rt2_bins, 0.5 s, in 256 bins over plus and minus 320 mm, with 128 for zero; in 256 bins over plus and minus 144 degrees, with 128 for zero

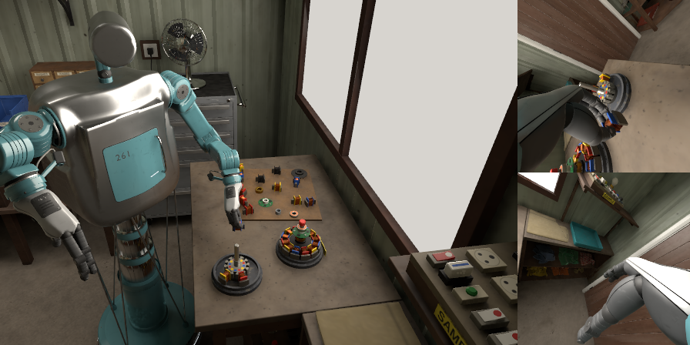R 451 -374 437, 0 0 -100, 100 0 0, 96, tips 15 -12 123, 21 106 124, 4 106 125. L 376 199 107, 25 18 -95, -58 82 1, 13, tips 15 -33 124, 24 -61 125, 7 -61 126. Base. Camera 1038 -567 960, -51 67 -54, 79 62 2

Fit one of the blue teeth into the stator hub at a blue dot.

0 128 128 128 128 128 128 0 128 128 128 128 128 128 128 128 128 143 80 125 128 128 125 254 128 128 128 128 128 128 128 128 128 128 128 128
